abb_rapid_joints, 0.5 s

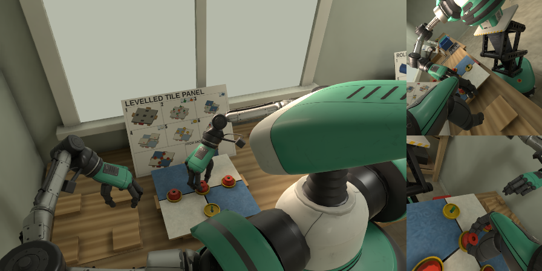R joints 100 34 -102 96 122 -55 -55, 439 6 85, -1 -1 -100, -25 97 -1, 23, tips 15 28 124, 24 64 126, 7 68 125, -10 40 60, -21 39 54. L joints 105 65 -98 91 130 -90 -91, 443 271 155, 1 1 -100, 44 90 1, 42, tips 15 -18 124, 24 -75 126, 6 -75 125, -10 -40 66, -21 -39 60. Torso joints 254. Base. Camera -136 375 798, 67 -44 -60, -55 -84 0
T_ROB_R: MoveAbsJ [99.7,33.5,-102.4,95.6,121.7,-55.2,-55.1], vmax, fine, tool0;
T_ROB_R: g_MoveTo 22.8;
T_ROB_R: Set_thumb [15.4,28.4,124.2];
T_ROB_R: Set_index [23.9,64.3,125.5];
T_ROB_R: Set_middle [6.6,68.0,125.4];
T_ROB_R: Set_ring [-9.7,40.5,60.0];
T_ROB_R: Set_little [-21.1,39.3,54.2];
T_ROB_L: MoveAbsJ [105.2,64.8,-98.3,90.7,130.1,-89.6,-90.9], vmax, fine, tool0;
T_ROB_L: g_MoveTo 41.9;
T_ROB_L: Set_thumb [15.1,-18.3,124.2];
T_ROB_L: Set_index [23.8,-75.4,125.6];
T_ROB_L: Set_middle [6.0,-74.9,124.8];
T_ROB_L: Set_ring [-9.9,-40.0,66.3];
T_ROB_L: Set_little [-21.0,-38.8,59.6];
Set_torso [254.4];
Set_base [0.0,0.0,0.0];

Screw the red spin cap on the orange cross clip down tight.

T_ROB_R: MoveAbsJ [118.2,34.8,-123.1,113.8,86.3,-29.6,20.1], vmax, fine, tool0;
T_ROB_R: g_MoveTo 8.1;
T_ROB_R: Set_thumb [16.4,44.6,119.5];
T_ROB_R: Set_index [22.0,54.9,122.6];
T_ROB_R: Set_middle [6.2,57.7,121.6];
T_ROB_R: Set_ring [-10.6,42.2,55.6];
T_ROB_R: Set_little [-21.1,40.3,52.2];
T_ROB_L: MoveAbsJ [104.9,64.5,-98.4,90.3,130.1,-89.5,-91.2], vmax, fine, tool0;
T_ROB_L: g_MoveTo 41.4;
T_ROB_L: Set_thumb [14.4,-18.3,124.2];
T_ROB_L: Set_index [23.8,-75.3,125.6];
T_ROB_L: Set_ring [-10.0,-40.7,65.5];
T_ROB_L: Set_little [-20.7,-38.7,59.6];
Set_torso [256.2];
Set_base [0.0,-0.1,0.0];
